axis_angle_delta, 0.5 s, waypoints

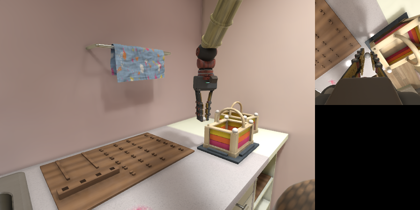R 564 -288 165, 0 1 -100, -47 -88 -1, 20. Base. Camera 115 313 351, 78 -60 -18, -61 -79 -1

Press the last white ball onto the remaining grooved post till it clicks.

position: -0.6 -2.9 0.0; rotation: -0.31 0.05 -0.95 1.5; gripper: 0.9
base: 0.0 0.0 0.0
